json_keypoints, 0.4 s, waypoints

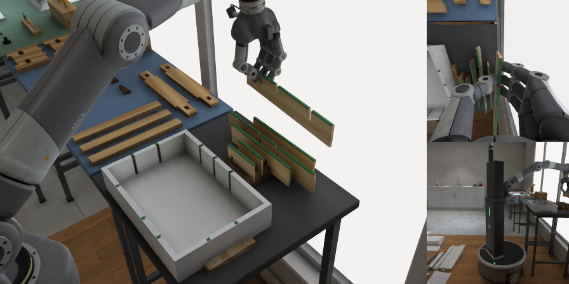R 767 -227 194, 7 -5 -100, 81 -59 9, 0, tips 0 -11 175, 30 12 177, 0 12 178, -30 12 178. Base. Camera -211 -563 800, 70 34 -62, 39 -92 -6
{"arm": {"points": [758.2, -220.0, 313.4, 758.8, -220.7, 193.0, 774.9, -232.4, 194.8], "thumb": [0.0, -10.5, 175.2], "index": [30.3, 12.4, 177.3], "middle": [0.0, 12.4, 177.6], "ring": [-30.3, 12.3, 177.9]}, "base": [0.0, 0.0, 0.000]}

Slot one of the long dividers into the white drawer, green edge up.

{"arm": {"points": [746.7, -234.6, 342.2, 748.4, -229.7, 221.9, 756.8, -247.9, 223.0], "thumb": [0.0, 19.0, 157.4], "index": [30.3, -2.7, 171.1], "middle": [0.0, -3.0, 171.2], "ring": [-30.3, -2.8, 171.5]}}
